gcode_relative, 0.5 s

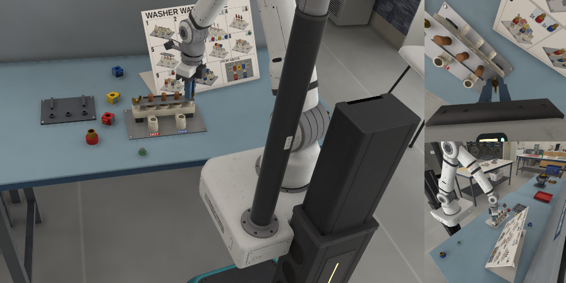R 479 119 86, 0 0 -100, 65 -76 0, 14. Base. Camera -607 564 893, 68 -34 -65, -38 -92 9

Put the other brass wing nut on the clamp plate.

G91 G1 X0.3 Y-0.5 Z-0.1 A0.2 B0.3 C-60.0 S0.1
